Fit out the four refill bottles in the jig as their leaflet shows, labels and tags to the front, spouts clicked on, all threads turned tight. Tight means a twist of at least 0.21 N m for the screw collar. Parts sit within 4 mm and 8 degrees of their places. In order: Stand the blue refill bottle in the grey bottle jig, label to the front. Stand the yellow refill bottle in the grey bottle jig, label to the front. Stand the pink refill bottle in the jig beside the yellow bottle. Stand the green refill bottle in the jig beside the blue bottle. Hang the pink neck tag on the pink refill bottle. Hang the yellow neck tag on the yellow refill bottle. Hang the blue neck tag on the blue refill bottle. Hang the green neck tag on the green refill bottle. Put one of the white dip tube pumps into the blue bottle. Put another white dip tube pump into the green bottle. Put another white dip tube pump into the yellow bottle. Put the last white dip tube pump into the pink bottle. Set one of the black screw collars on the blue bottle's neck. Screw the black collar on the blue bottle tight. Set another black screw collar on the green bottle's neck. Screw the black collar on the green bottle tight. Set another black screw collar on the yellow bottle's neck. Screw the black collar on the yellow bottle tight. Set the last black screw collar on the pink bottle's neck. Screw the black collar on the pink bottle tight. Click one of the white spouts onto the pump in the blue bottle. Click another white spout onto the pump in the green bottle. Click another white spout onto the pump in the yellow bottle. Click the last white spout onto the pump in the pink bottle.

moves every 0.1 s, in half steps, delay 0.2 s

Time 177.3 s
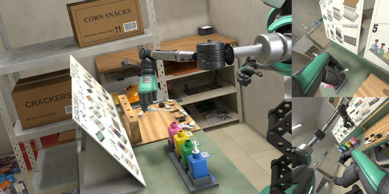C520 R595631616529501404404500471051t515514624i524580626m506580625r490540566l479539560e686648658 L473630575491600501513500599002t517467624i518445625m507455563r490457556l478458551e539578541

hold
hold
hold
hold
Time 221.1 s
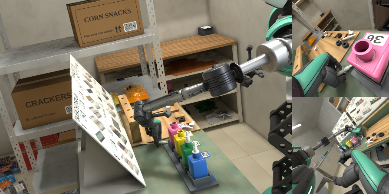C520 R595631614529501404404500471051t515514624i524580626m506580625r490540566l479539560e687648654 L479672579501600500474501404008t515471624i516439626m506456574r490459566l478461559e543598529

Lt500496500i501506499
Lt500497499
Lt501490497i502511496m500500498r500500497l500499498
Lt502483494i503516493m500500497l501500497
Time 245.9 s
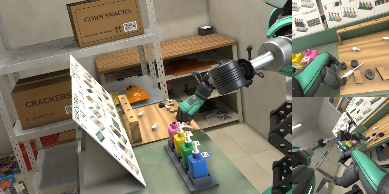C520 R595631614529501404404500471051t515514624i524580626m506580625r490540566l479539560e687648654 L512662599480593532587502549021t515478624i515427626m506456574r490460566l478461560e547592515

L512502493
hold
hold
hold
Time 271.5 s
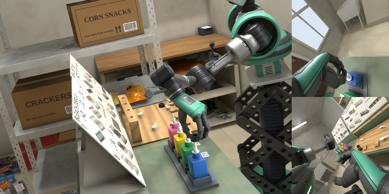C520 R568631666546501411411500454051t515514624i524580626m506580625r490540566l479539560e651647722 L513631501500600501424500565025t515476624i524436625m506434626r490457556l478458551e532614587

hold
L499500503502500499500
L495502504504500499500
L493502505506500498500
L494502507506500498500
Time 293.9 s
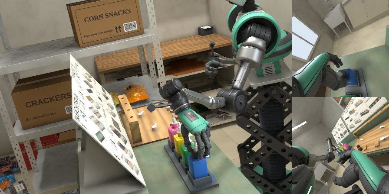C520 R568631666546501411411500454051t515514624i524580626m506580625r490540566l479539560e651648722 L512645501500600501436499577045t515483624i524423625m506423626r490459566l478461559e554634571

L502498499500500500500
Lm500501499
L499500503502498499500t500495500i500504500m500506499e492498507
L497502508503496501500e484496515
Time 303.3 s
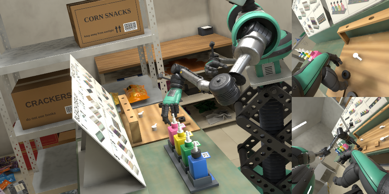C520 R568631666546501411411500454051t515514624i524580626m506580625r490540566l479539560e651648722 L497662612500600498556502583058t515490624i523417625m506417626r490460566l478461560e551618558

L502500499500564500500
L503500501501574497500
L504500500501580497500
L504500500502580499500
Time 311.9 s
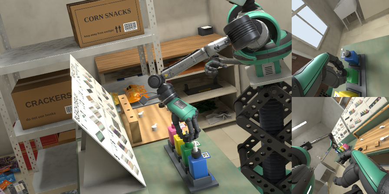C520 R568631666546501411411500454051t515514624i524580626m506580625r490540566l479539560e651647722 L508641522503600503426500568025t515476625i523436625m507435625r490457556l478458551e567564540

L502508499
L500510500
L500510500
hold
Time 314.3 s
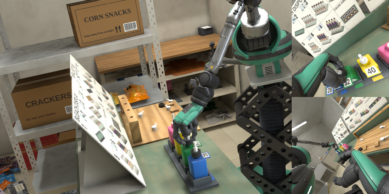C520 R568631666546501411411500454051t515514624i524580626m506580625r490540566l479539560e651648722 L508644521501600495596500527024t516475624i524436625m506435625r490457556l478458551e578533555

L503504501502576499500e484526481
L503504503502604499500
L505504502504618499500
L505504502504622499500
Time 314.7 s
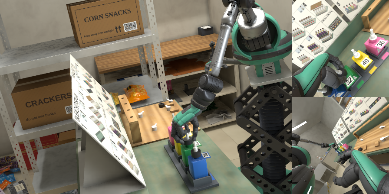C520 R568631666546501411411500454051t515514624i524580626m506580625r490540566l479539560e651648722 L507644522500600496599500486024t516475625i524436625m506435625r490457556l478458551e571534557

L506502500503622501500e463572465
L506502500503620501500
L504500500503620501500
L504500500502618499500e446574493
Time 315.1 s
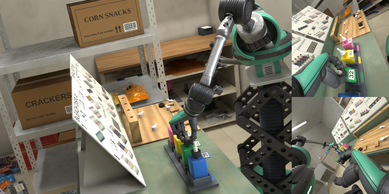C520 R568631666546501411411500454051t515514624i524580626m506580625r490540566l479539560e651647722 L507645522496600498556500417024t515475625i524437625m506435625r490457556l478458551e565545550

L506500498502618499500
L506500498504610499500
L506500498504590499500
L504500500502562499500
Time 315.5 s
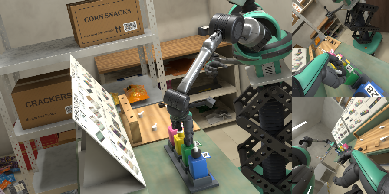C520 R568631666546501411411500454051t515514624i524580626m506580625r490540566l479539560e651647722 L508645522496600500477499403024t515475625i524437625m506435625r490457556l478458551e556559549

L503500501502530499500
L503500501502510499500
hold
Lt502472491i498510497m499516493
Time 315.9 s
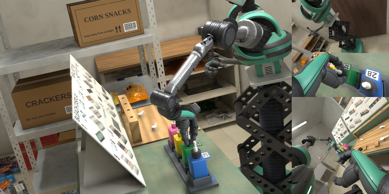C520 R568631666546501411411500454051t515514624i524580626m506580625r490540566l479539560e651647722 L509645522497600503444500417024t514475624i524437625m506435625r490457556l478458551e550564551

Lt502475492i499509497m499514494
L501500502500502500500t501489498i499504499m500506498
L501500502500504500500t500501500i501500500m501500500
L503500501500506500500t500501500i500499500m500499500
Lt500501500i500498500m500498500
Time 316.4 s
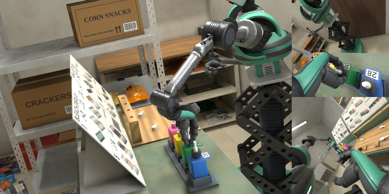C520 R568631666546501411411500454051t515514624i524580626m506580625r490540566l479539560e651647722 L509645523496600503442500418026t515477625i524436625m506435626r490457556l478458551e550564551

L502500499500484500500t500501500i500497500m500498500e499498498
L502500499500458500500t500503500i500495500m500495500
L504500499500426500500t500508500i500490500m500491500r500501502l500501501
L504500500500400500500t500506500i500491500m500491500r500502506l501502505
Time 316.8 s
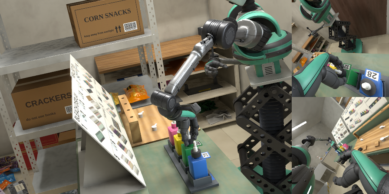C520 R568631666546501411411500454051t515514624i524580626m506580625r490540566l479539560e651647722 L509645522496600502452500413032t514479625i524433625m506432626r490457556l478458551e551563551

L501498504500384500500t501503500r500502504l501502504e564442481
L500498506501380502500r500501507l501501506
L498496505501380502500r500501505e556424510
L495496504500380500500t500499500r500501505l500500504
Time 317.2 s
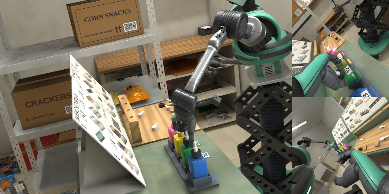C520 R568631666546501411411500454051t515514624i524580626m506580625r490540566l479539560e651647722 L509645523495600500525501403046t515484625i524424625m506423626r490459561l478461556e562553547

L494496502500380500500r500500502
L494498502500380500500
L493498503501380502500e544442530
L490496502501382502500e552458516
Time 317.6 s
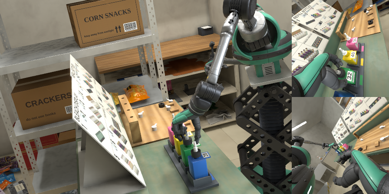C520 R568631666546501411411500454051t515514624i524580626m506580625r490540566l479539560e651648722 L509644523496600498583503445045t515484625i524424625m506423626r490460566l478461559e569542550

L494496502500406500500e558478499
L496498501500434500500
L498500501500452500500e582534451
L496500501501458497500e595560437
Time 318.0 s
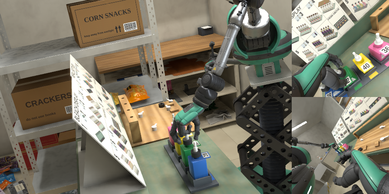C520 R568631666546501411411500454051t515514624i524580626m506580625r490540566l479539560e651648722 L508644523497600498598504520045t515483625i524424625m506423626r490460566l478461559e583534552

L497500503501458497500
L495502504501444497500
L493500498499416498500e502546471
L490500496501392497500
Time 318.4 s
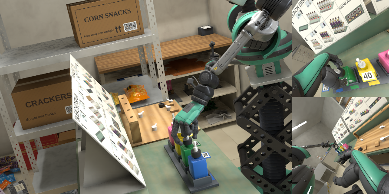C520 R568631666546501411411500454051t515514624i524580626m506580625r490540566l479539560e651648722 L508645524498600499589502545045t515483625i524424625m506423626r490460566l478461559e596543543

L490498491502380499500
L494500490502378499500
L496502491501378497500
L498502490501378497500
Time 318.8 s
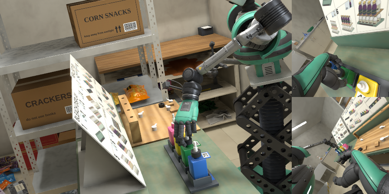C520 R568631666546501411411500454051t515514624i524580626m506580625r490540566l479539560e651647722 L506644523499600500535500594045t515483625i524424625m506423626r490460566l478461559e592554537

L499502492502378499500
L503502492500396500500
L505504496499432498500
L505502496499464498500
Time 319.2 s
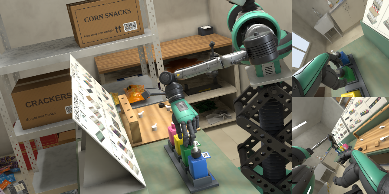C520 R568631666546501411411500454051t515514624i524580626m506580625r490540566l479539560e651647722 L506644522498600502454498589045t515483625i524424625m506423626r490460566l478461559e580578533

L502500499500478500500e487512505
L502502499500480500500e486492503
L502500499500478500500e488486503
L502500499500482500500
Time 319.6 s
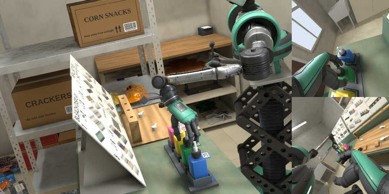C520 R568631666546501411411500454051t515514624i524580626m506580625r490540566l479539560e651647722 L506645522498600501432498574045t515483625i524424625m506423626r490460566l478461559e574591535

hold
hold
hold
hold
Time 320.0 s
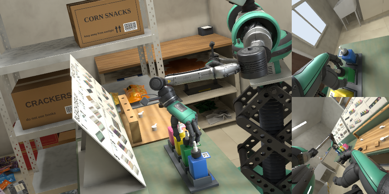C520 R568631666546501411411500454051t515514624i524580626m506580625r490540566l479539560e651647722 L507645522499600501425498567045t515483625i524424625m506423626r490460566l478461559e572589535

hold
hold
Le499490498
hold
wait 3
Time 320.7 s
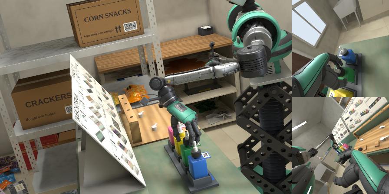C520 R568631666546501411411500454051t515514624i524580626m506580625r490540566l479539560e651647722 L507644522498600501426498567045t515483625i524424625m506423626r490460566l478461559e572588535

L503498501499498498500t500494500i500505500m500506500e496494500
L507496502500494494500e494490500
Lt500494500i500505500m500506500
L503498501499498498500t500495500i500505500m500506500
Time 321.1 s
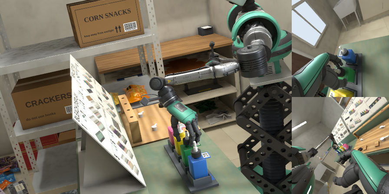C520 R568631666546501411411500454051t515514624i524580626m506580625r490540566l479539560e651647722 L507645522499600501425499567043t515482625i524425625m506424626r490460566l478461559e572588535

Lt500495500i500505500m500506500
Lt500495500i500505500m500506500
Lt500499499i500505500m500501499
L500500500i500506500
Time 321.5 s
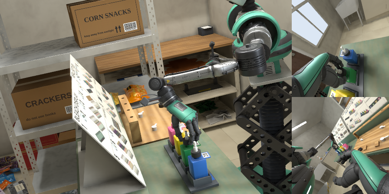C520 R568631666546501411411500454051t515514624i524580626m506580625r490540566l479539560e651647722 L508644522501600500424500565028t515476625i524432625m506432626r490460566l478461559e571587535

Lt500492498i499503499m500505498
Lt501480495i499506498m500510497r500500498l501500498
L500500500t502474493i498508497m499513496r500500497
Lt502476493l501500497
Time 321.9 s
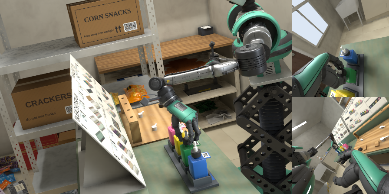C520 R568631666546501411411500454051t515514624i524580626m506580625r490540566l479539560e651647722 L508644522501600500424500565026t515476624i524435626m506433625r490460566l478461559e571587535

L500502500t502478493i498509497r500500497
L501502502500504500500r500500497l501500498
L501500502500522500500l500500498
L503500501500548500500t501476492i499511496m500515494r500500497l500500498
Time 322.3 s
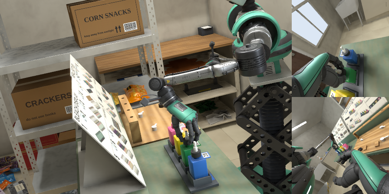C520 R568631666546501411411500454051t515514624i524580626m506580625r490540566l479539560e651647722 L508644522501600500424500565024t516473624i524435625m506432626r490460562l479460556e571587535

L503500501500580500500t501474491i498513496m500516494l500500498
Re500502500 L503500501500604500500t499479494i499510497m500513495r500499497l500499498e580484479
L502500499500616500500t500476492i498511497m500514495l500499498
L502500499500620500500t500473490i498512496m500515494r500499498l500499498
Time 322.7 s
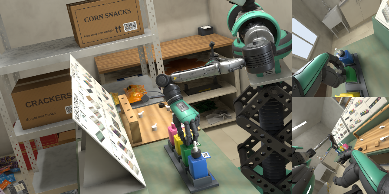C520 R568631666546501411411500454051t515514624i524580626m506580625r490540566l479539560e651647722 L508644522501600500465501593024t517473624i524435625m506433626r490460559l479460553e581584532

L504500499498620501500t501470489i498513496m500517494r500499498
L503500497498620501500t500470489l500499499e608478502
L501500497500620500500m500517493r500499499
L501502497500618500500r500498499
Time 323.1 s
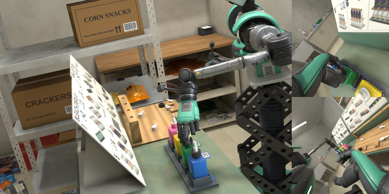C520 R568631666546501411411500454051t515514624i524580626m506580625r490540566l479539560e651648722 L508645522501600499535501594023t516473624i524436625m506433626r490459557l478459551e597581531

L501502497501604502500
L502502495501590502500
L500502496503580501500
L500502496503578501500e502518499
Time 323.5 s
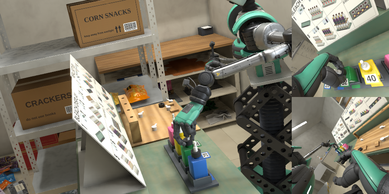C520 R568631666546501411411500454051t515514624i524580626m506580625r490540566l479539560e651647722 L508645522501600498591499542023t516473624i524436625m507433626r490457556l478458551e612577533

L499502496503580501500
L499504496503582501500
L499504496502594499500
L497504497502606499500
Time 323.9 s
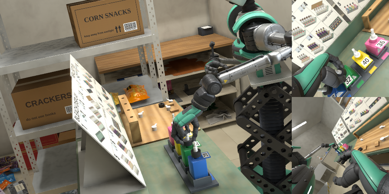C520 R568631666546501411411500454051t515514624i524580626m506580625r490540566l479539560e651648722 L508645522500600499598499480023t516473624i524436625m507433626r490457556l478458551e612581532

L496504500502614499500
L496504500502618499500
L497504499502620499500
L497504499502622499500
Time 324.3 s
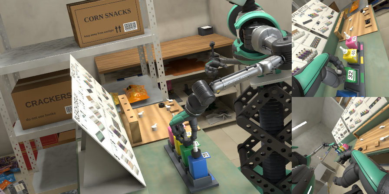C520 R568631666546501411411500454051t515514624i524580626m506580625r490540566l479539560e651648722 L508645522499600499565500424023t516473624i524436625m507433626r490457556l478458551e601585531

L497504499499622498500
L498504501499618498500
L498502501499598498500
L500502500501574497500
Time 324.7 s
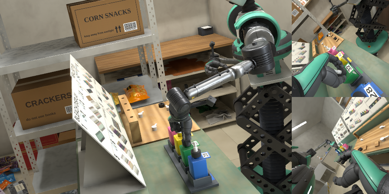C520 R568631666546501411411500454051t515514624i524580626m506580625r490540566l479539560e651648722 L508645522498600501488500401023t516473624i524436625m507433626r490457556l478458551e577585534

L499502498499544498500e465494516
hold
hold
L500502500
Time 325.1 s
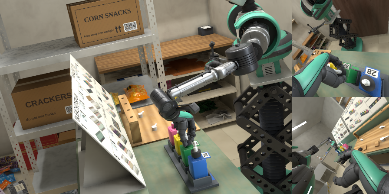C520 R568631666546501411411500454051t515514624i524580626m506580625r490540566l479539560e651648722 L508645522498600502446500416023t516473624i524436625m507433626r490457556l478458551e564586538

hold
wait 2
L498502501500502500500t500483495i499507498m499509497
L498502501500504500500t500498500i500501500m500501500
L498502501499506498500t500501500i500499500m500499500
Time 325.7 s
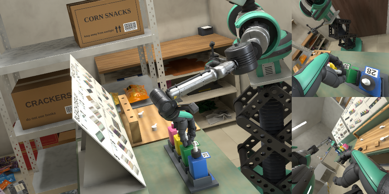C520 R568631666546501411411500454051t515514624i524580626m506580625r490540566l479539560e651647722 L508645522499600501446500416023t516473624i524436625m507433626r490457556l478458551e564585538

L497502499499502498500t500501500i500498500m501499500
L502502499500480500500t499501500i500498500m500498500
L504500499500452500500t499502500i500498500m500497500
L506500500500420500500t499507499i499492500m500492499r500501502l500501501
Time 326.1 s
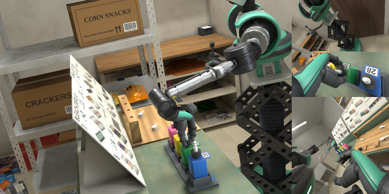C520 R568631666546501411411500454051t515514624i524580626m506580625r490540566l479539560e651647722 L508645522499600501443501418027t516475625i524434625m507431626r490457556l478458551e563585539

L505498502500396500500t500508499i499490500m500492499r500502506l500501503
L506498504501382502500t500506500m500495500r500502504
L504496505501380502500r500503504l501502506
L502498506501380502500r500502504l501501503e630502485
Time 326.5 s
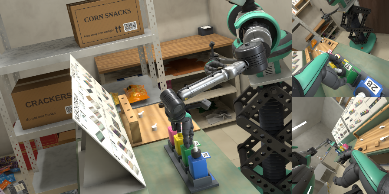C520 R568631666546501411411500454051t515514624i524580626m506580625r490540566l479539560e651647722 L509645522499600500488500401040t515481624i524427625m507424625r490458558l478459552e575585534

L498498507501380502500l500500503
L496498506501382504500l500500502
L497498503501388502500r500500502e587482509
L497498503499400503500
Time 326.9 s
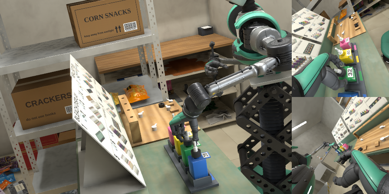C520 R568631666546501411411500454051t515514624i524580626m506580625r490540566l479539560e651648722 L509646523501600499573499432046t515484625i523423625m507423626r490461564l478460557e604584531

L495496504499412503500r500499501l501500501
L497498503499420503500r500499501
L497498503501424502500e509470505
L496500501501424502500e501492502
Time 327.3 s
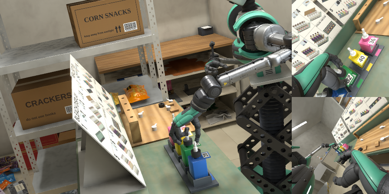C520 R568631666546501411411500454051t515514624i524580626m506580625r490540566l479539560e651647722 L509646523501600499600499493046t515484625i523423625m507423626r490460565l479461559e613577533

L496500500500422500500
L496500500500412500500
L495500498500396500500
L496500495499384498500
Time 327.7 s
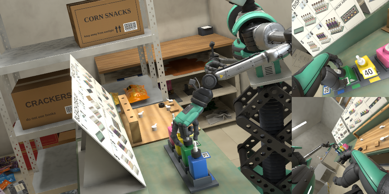C520 R568631666546501411411500454051t515514624i524580626m506580625r490540566l479539560e651648722 L508646523501600499592499539046t515484625i523423625m507423626r491460566l479461559e613576533

L496498495497378499500
L498498494497378499500
L498498494497378499500
L500500494499378498500
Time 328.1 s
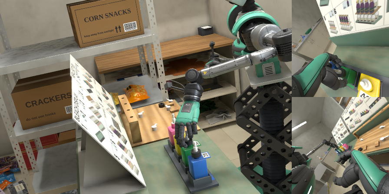C520 R568631666546501411411500454051t515514624i524580626m506580625r490540566l479539560e651648722 L507645522501600500530500595046t515484625i523423625m507423626r491460566l479461559e595580531

L501500497501380497500
L504498499501394497500
L505498502501416497500
L505498502501448497500
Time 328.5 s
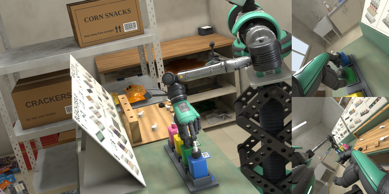C520 R568631666546501411411500454051t515514624i524580626m506580625r490540566l479539560e651648722 L507645521500600500459500591046t515484625i523423625m507423626r491460566l479461559e580584533

L503500503501476497500
hold
hold
hold
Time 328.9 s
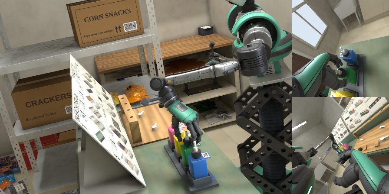C520 R568631666546501411411500454051t515514624i524580626m506580625r490540566l479539560e651648722 L508645522501600501425500567046t515484625i523423625m507423626r491460566l479461559e572587535

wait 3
L499500498
hold
hold
Lt500499500m500501500
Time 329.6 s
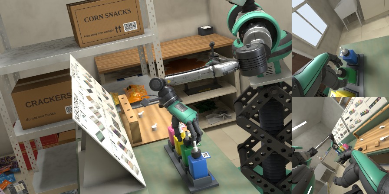C520 R568631666546501411411500454051t515514624i524580626m506580625r490540566l479539560e651648722 L508645522501600501425500566046t515484625i523423625m507423626r491460566l479461559e572587535

L501498504498498501500t500494500i500505500m500506500
L502498506498496501500
L501500504498496501500t500495500i500505500m500506500
Lt500495500i500505500m500506500
L500500500t500495500i500505500m500506500
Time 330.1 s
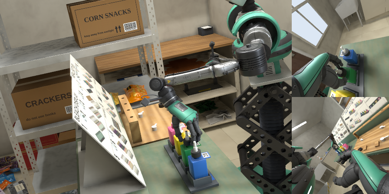C520 R568631666546501411411500454051t515514624i524580626m506580625r490540566l479539560e651648722 L508645522501600500424501565036t515479625i523427625m507428626r491460566l479461559e572587535

Lt500495500i500505500m500506500
Lt500500499i500505500m500501499
Li500505500
Li500505500
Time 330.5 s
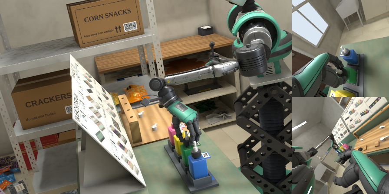C520 R568631666546501411411500454051t515514624i524580626m506580625r490540566l479539560e651648722 L508645522501600500424501565028t515476625i523434625m507432626r491460566l479461559e572587535

L500500500t500491499i500502500m499505499
Lt501480496i499506498m499510497r500500498l500500498
Lt502479495r500500497
L500502500t502479494i499509497m500511496l500500497
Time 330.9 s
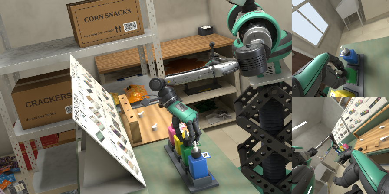C520 R568631666546501411411500454051t515514624i524580626m506580625r490540566l479539560e651648722 L508645522501600500424501565027t515476624i524436626m506433625r491460566l479461559e572587535

L500502500500502500500t502479494r500500497
L501500502500522500500t502479494i498510497m500512496r500500497l501500498
L501500502500546500500t502477493i498511496m499513495l501499498
L503500501500576500500r499500497l501499498
